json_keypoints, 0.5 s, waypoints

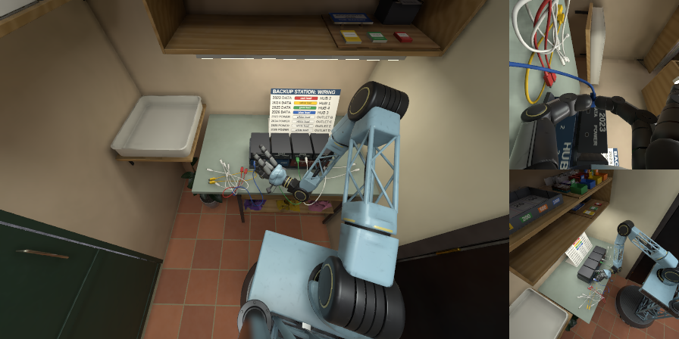R 534 373 115, 30 95 0, 1 0 100, 3, tips 0 -16 158, 30 126 156, 0 11 159, -30 125 157. Base. Camera 8 223 896, 53 16 -83, 28 -96 0
{"arm": {"points": [498.5, 258.5, 114.2, 534.3, 373.1, 102.9, 534.4, 373.0, 126.2], "thumb": [0.0, -15.7, 157.7], "index": [30.3, 126.0, 155.7], "middle": [0.0, 10.9, 158.7], "ring": [-30.3, 124.7, 157.0]}, "base": [0.0, 0.0, 0.000]}

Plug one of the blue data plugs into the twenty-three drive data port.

{"arm": {"points": [511.3, 263.7, 106.2, 547.6, 378.1, 96.4, 547.7, 378.1, 116.3], "thumb": [0.0, 2.7, 145.4], "index": [30.3, 126.1, 155.7], "middle": [0.0, -15.8, 140.1], "ring": [-30.3, 126.1, 155.7]}, "base": [0.0, 0.0, 0.001]}
